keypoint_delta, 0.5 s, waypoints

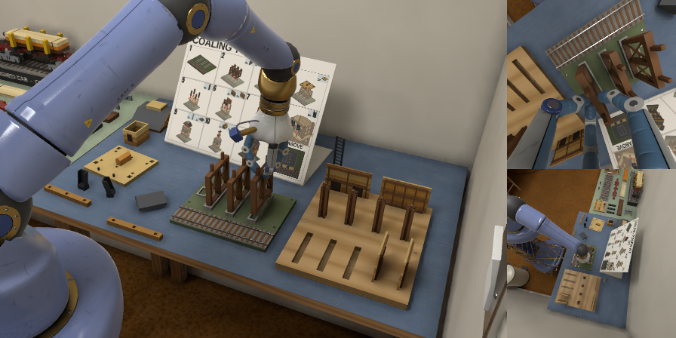R 34 626 924, -8 100 3, -11 -4 99, 9, tips 0 -11 145, 16 9 147, -7 2 145. Base. Camera 733, 1 56 83, 100 -1 0

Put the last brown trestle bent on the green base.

R500501502498500509500501492t500503499i492496496m506499497 B500500500
